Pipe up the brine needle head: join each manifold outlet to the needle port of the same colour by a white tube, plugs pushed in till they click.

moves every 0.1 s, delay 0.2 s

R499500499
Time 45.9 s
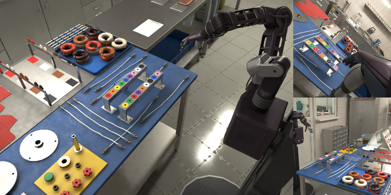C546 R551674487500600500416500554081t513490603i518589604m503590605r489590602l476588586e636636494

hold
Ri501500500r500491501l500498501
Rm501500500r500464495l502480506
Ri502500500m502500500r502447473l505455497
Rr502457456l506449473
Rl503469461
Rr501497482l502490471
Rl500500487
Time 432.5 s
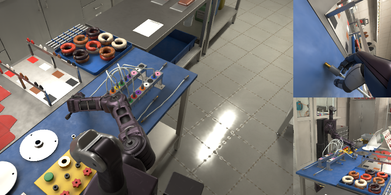C546 R413761486533587538441488580023t513522604i520557605m505557605r492533554l482533548e472700428

Rm500501500
R500498498
R500495498
R499491497
R498485495e502489504
R497480493e505488504
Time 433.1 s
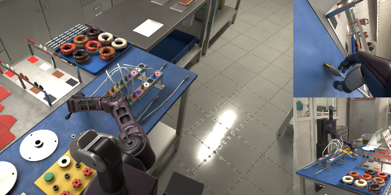C546 R413761486533587538441488580028t513519604i520559605m505560605r491533555l482533550e472699428

R499475493500500501500e508487506
R502474495499500501500
R508473500498499503500
R516474506496499505500
R523475512494499508500
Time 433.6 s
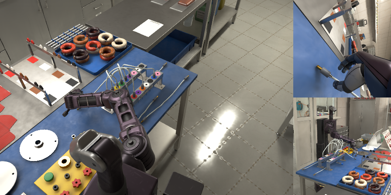C546 R412752484532587537441487580028t513519604i520559605m505560605r491533555l482533550e475694430

R527476515494499509500
R524481513495499507500
R516487508497499505500
R507494503
R502497501
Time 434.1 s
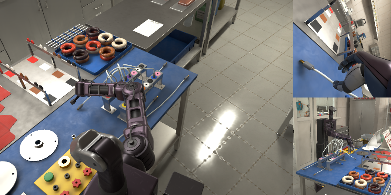C546 R422741489521593531441487580028t513519604i520559605m505560605r491533555l482533550e489688434

hold
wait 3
R500500498
hold
R500501498
hold
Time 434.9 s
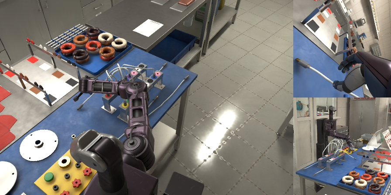C546 R424739490519594530441487580028t513519604i520559605m505560605r491533555l482533550e491687434

hold
hold
R494503495501502498500
R487508490502505495500
R476515484504508492500
R470520481506510489500
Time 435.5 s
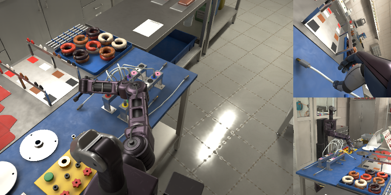C546 R423740490520593530442487580028t513519604i520559605m505560605r491533555l482533550e490688434

R466524479507511488500
R468525480507510488500
R477526486505507491500
R488526493503504495500
R499523500501502498500
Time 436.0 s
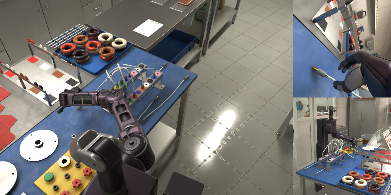C546 R410750482539586533452489587028t513519604i520559605m505560605r491533555l482533550e467695427

R505518503
R506512503
R505508502
R502504500
hold
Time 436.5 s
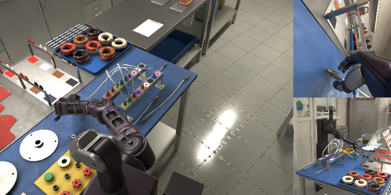C546 R409760482545583533456489589028t513519604i520559605m505560605r491533555l482533550e459701421

R501499499
Rt500505500i500496500m500496500
hold
Ri500496500m500495500
Rt500504500i500496500m500495500
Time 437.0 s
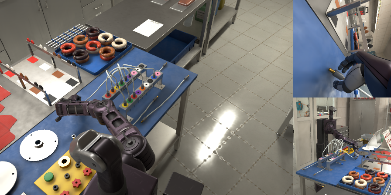C546 R409761482545583533455489589026t513520604i520558605m505559605r491533555l482533550e459702421

Ri500496500m500495500
Rt500503500i500496500m500495500
Rt500504500i500495500m500495500
Ri500495500m500495500
Rt500499500i500495500m500500499
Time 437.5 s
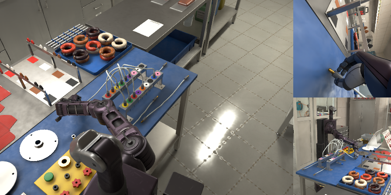C546 R409761482545583533455489589013t513526604i520552605m505551605r491533555l482533550e459702421

Rt500506498i500498499m500498498
Rt501509497i499498498m500497498r500501499l500500499
Rt501510497m500496499r500501498l500500498
Rt500506499i499497499
Rr500500498
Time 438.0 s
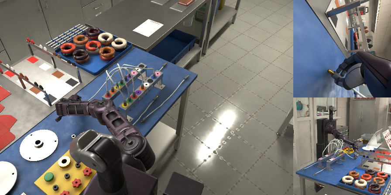C546 R409761482545583533455489589006t513529604i520548605m505548604r491533555l482533550e459702421

Rl500501499
Rm500499500
Ri500499500
Rt500499500i501500500m500501500l501500500
Rt500494501i501506501m500507501r500500501l501500501
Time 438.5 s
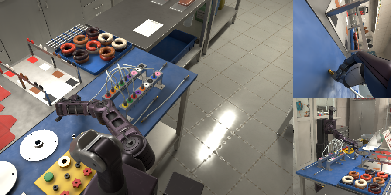C546 R409761482545583533455489589000t513535603i519545604m505545604r491534552l482534547e459702421

Rt500487501i501512501m500513501r500500502l500500501
Rt500486501i500513501m500513501l500500501
Rm500509501r500500502l500500501
hold
Rl500500501
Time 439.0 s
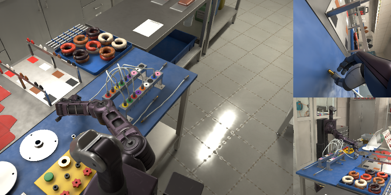C546 R409761482545583533455489589019t513524604i520556605m505556605r491534554l482534548e459702421

hold
R500497498e499496501
R499494497
R497488496l501499500
R496483494
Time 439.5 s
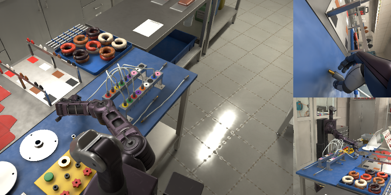C546 R409761482545583533455489589028t513519604i520559605m505560605r491534555l482534549e459702421

R496477494l500499501
R497474494500500501500
R502473496499500503500
R510473500498499505500
R520473505496499507500
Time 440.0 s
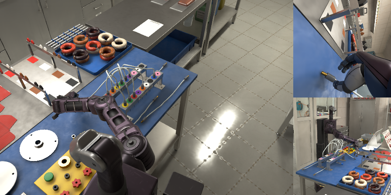C546 R408753480544583533455489589028t513519604i520559605m505560605r492534555l482532550e460697424

R528473509495499509500
R527476509495499509500
R521483506497499507500
R511490503498500504500
hold
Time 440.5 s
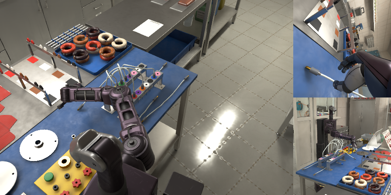C546 R416741483534590528455489589028t513519604i520559605m505560605r492534555l482532550e476690431

R501498500
hold
hold
hold
hold
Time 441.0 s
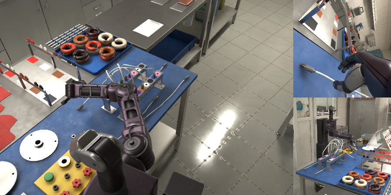C546 R419739484531591527456489589028t513519604i520559605m505560605r492534555l482532550e481689432

R496507497500495502500
R492516496499490505500e505502501
R488528495498485508500
R486534494497482509500
R486537494498484508500
R487534496498489506500
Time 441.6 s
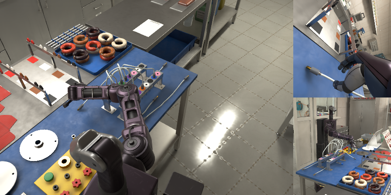C546 R416744483523593529447487584028t513519604i520559605m505560605r492534555l482532550e482690432

R492529499499495503500
R497523501
R500516502
R501510501t500504501i500495500m500495500
R501504500
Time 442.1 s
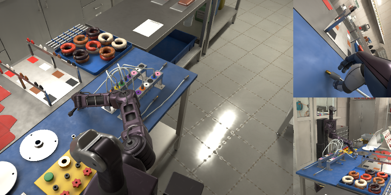C546 R410760483511595528435485575028t513519604i520559605m505560605r492534555l482532550e481697431

R501501499t500504500i500495500m500495500
Rt500505500i500495500m500495500
Rt500505500i500495500m500495500
Rt500505500i500495500m500495500
Rt499500500i500499500m500495500
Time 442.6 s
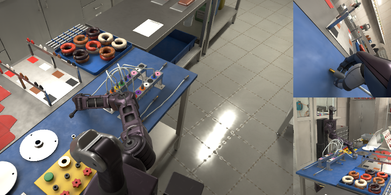C546 R411763483510595529435485575017t513524605i520553605m505554605r492534555l482532550e480699430

Rm500494500
Rt500507498i499496499m500498499
Rt502518494i499491497m499495497r500500498l501501498
Rt503526490i498488496m499492495
Rt503526489i498486495m499490494r500500497
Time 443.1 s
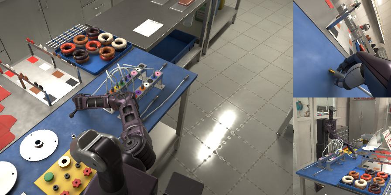C546 R411763483510595529435485575012t512525605i520551606m506548606r492534555l482532550e480699430

Rt502514494i498491497m500494497l501500498
Rr500500498
Rt501511495m500496498r500500498l500500498
Rt501512494i499491496m500495497r500500498l500500498
Rt501513494i499490496r500500498
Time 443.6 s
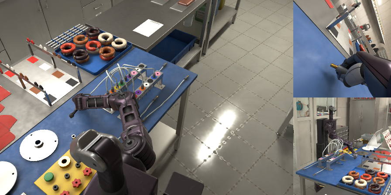C546 R411763483511595529435485575000t514539601i519545605m505542602r492534552l483533547e480699430

Rr500500498l500500498
Rt501514493m499495497r500500498
hold
Rt500508497i498495498m499499500r500501500
Rt499493501i499505500m500509502r500500503l501500503
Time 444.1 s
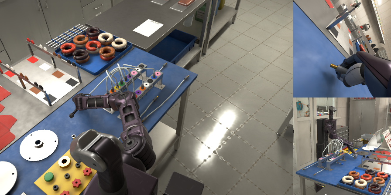C546 R411763483511595529435485575000t514539601i521545604m506542602r492534549l482533545e480699430

Rt499482503i501513501m500517503l500500503
Rt499481503i501514501m500516502
Ri500510501r500500502l500500501
Ri499504500l500500501
Rr500500502l500500501
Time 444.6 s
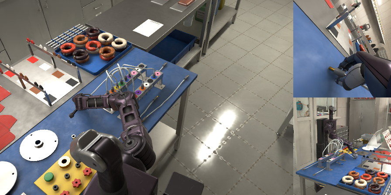C546 R411763483511595529435485575018t513525604i521556605m505556605r492534552l482533547e480699430

Rr500500502l500500501
Rl500500501
Rl500500501
R500496498r500500501
R501493498l501500501
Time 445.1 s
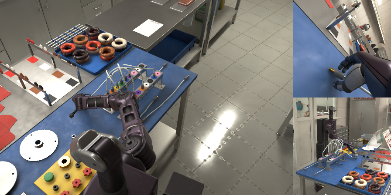C546 R411763483510595529435485575028t513519604i520560605m505560605r492534555l482533549e480699430

R501485497
R502479496
R504474497
R506474498499500501500
R512475504498500503500
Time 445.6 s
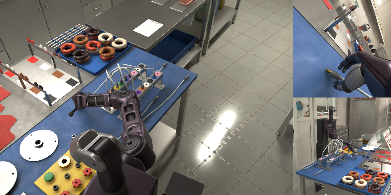C546 R411758483510595529435485575028t513519604i520560605m505560605r492534556l482533550e482696431

R518478510496499505500
R526482517494498507500
R529485520493498508500
R525488518494499507500
R517492512496499505500
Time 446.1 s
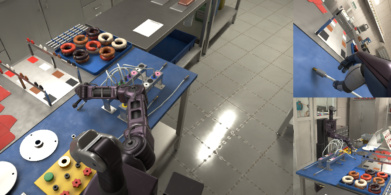C546 R417748486505597524435485575028t513519604i520560605m505560605r492534556l482533550e491691433

R508495505
R503498501
hold
hold
hold
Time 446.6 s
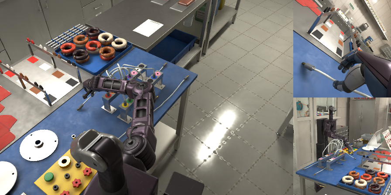C546 R424745491497598518435484575028t513519604i520560605m505560605r492534556l482533550e498688434

R492504492503502496500
R482508486506504492500e479504500
R470514477510507486500
R464517474512509483500
R465522475511508484500
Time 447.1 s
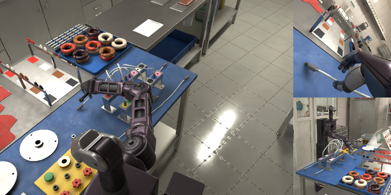C546 R421747489504597523437485576028t513519604i520560605m505560605r492534556l482533550e495689433

R473525482508506488500
R486526492505504494500
R497524499
R503518503
R504511503t500505500i500495500m500495500
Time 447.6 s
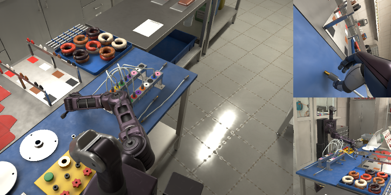C546 R409758481526590534443486581028t513519604i520560605m505560605r492534556l482533550e473697429

R501506501
Ri500495500
R500499499t500504500i500495500m500495500
Ri500495500
Rt500504500i500495500m500495500
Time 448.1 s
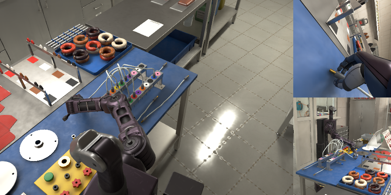C546 R410762482526590534442486581018t513524604i520554605m505555605r492534556l482533550e472700428

Rt500499500m500495500
Rt500501500i500498500m500499500
Rt501511497i499495498m500497498r500500499l500500499
Rt502522492i498492496m500493496r500500497l500500498
Rt503527489i498488495m499490494
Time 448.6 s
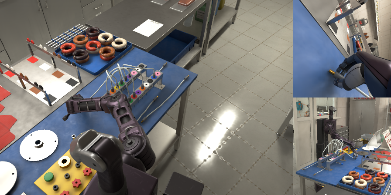C546 R410762483526591534442486581014t513524605i520550606m505550606r492534556l482533550e472700428

Rt503525490m499489495l500500498
Rt502524490i498487495r500500498l501500498
Rm500489495r500500498
Rr500500498l500500498
hold
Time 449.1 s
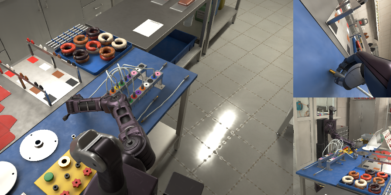C546 R410762483526591534442486581010t513528604i521550605m505550605r492534552l483533547e472700428

R501498499r500500498l500500498
R500495498
R500489498r500500498l500501498
R500483498500499500500
R502473499500497500500
R505463498500493500500t503524490r500501499l500501500
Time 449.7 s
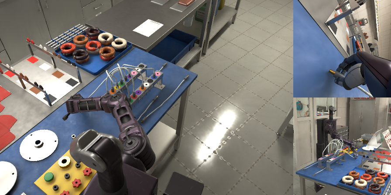C546 R410761482526590534442486581010t513528604i521550605m506550605r492534549l482533544e472699428

R508453497500488500500e529473513
R511446496499482501500
R515440495499476501500
R518434495498470501500m499488494r499501499
R520430495498466501500
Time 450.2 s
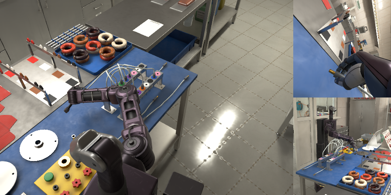C546 R412743482520591537431486571010t513528604i521550605m506550605r492534548l482535543e483689433

R520429495498465501500
R520431495498465501500
R519431495498465501500
R517437495498468501500
R514446496498472501500
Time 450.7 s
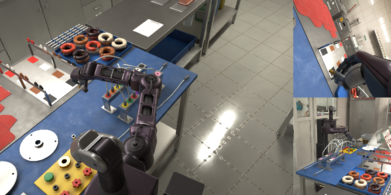C546 R420712480499592539405487528010t513528604i521550605m506550605r491535547l482535543e505677434

R510459497499479501500
R506472498499486500500
R504484498500492500500
R501492498
R500498498500499500500
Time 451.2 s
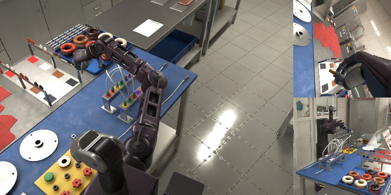C546 R426689479482593533402486488010t513527604i521550605m506550605r491535547l482535543e507673433

hold
R500500499
hold
hold
B498498497
B493490487
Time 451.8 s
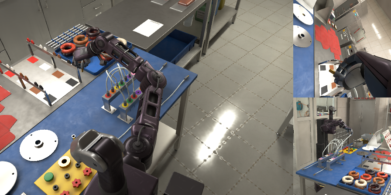C546 R427687479481593532402486485010t513527604i521550605m506550605r491535547l482535543e506673433

B484478472
B474466457
B467458445
R506499500 B462453437
B461452434
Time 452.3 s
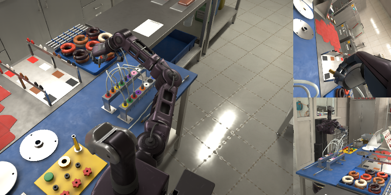C546 R452687489485593534401486493010t513527604i521550605m506550605r491535547l482535543e524673436

B462454438
B467459445
B473466455
B483477469
B492489486
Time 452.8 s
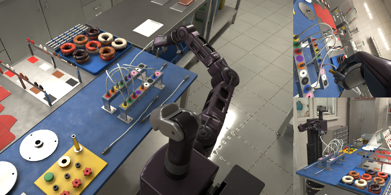C546 R519687505492593537402485515010t513527604i521550605m506550605r491535547l482535543e577673438

hold
hold
hold
hold
hold
